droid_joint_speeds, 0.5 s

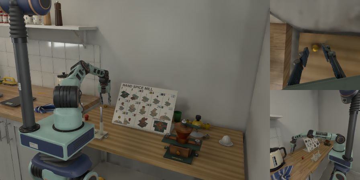R joints -30 77 -38 42 46 52 -18, 767 237 45, 30 11 -95, 33 -94 0, 48. Torso joints 440. Base. Camera -758 -688 706, 88 38 -29, 41 -91 3

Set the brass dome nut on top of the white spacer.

[-0.01, 0.08, -0.07, -0.05, 0.09, -0.01, -0.01, 0.65, 0.002, 0.000, 0.000, 0.000]
